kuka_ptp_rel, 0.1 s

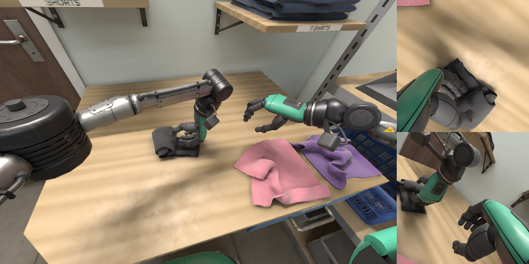R joints 129 107 -124 133 -83 29 160, 456 -262 923, 35 26 -90, 72 54 44, 30, tips 15 24 124, 21 70 125, 4 69 125, -13 71 122, -28 72 109. L joints 94 -6 -90 65 72 -104 -35, 496 -33 850, 22 81 -55, 14 53 84, 35, tips 15 -22 124, 21 -72 125, 4 -72 125, -13 -72 122, -28 -75 109. Torso joints 188. Base. Head -12 36. Camera 169 -19 1232, 66 -17 -73, -20 -98 4

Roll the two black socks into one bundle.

R: PTP_REL {A1 0.06, A2 0.05, A3 0.14, A4 0.07, A5 0.00, A6 0.13, A7 0.08}
R: GRIP(30.7)
L: PTP_REL {A1 1.18, A2 -0.21, A3 -0.30, A4 0.09, A5 1.27, A6 -0.17, A7 0.27}
L: GRIP(36.0)
